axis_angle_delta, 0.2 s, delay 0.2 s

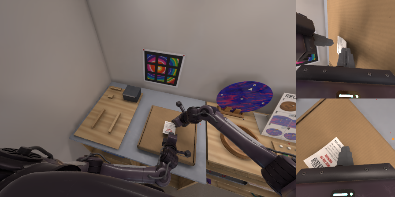R 568 -18 887, 27 39 -88, 81 -58 0, 0. L 474 -22 879, 83 0 -55, -55 0 -83, 0. Base. Head 17 49. Camera 130 22 1580, 63 20 -75, 30 -95 0

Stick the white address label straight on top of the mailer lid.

right position: -0.1 1.1 -2.1; rotation: -0.73 -0.66 -0.18 0.1
left position: -0.1 0.0 -0.5; rotation: 0.82 -0.56 0.12 0.1; gripper: 0.0
base: 0.0 0.0 0.0
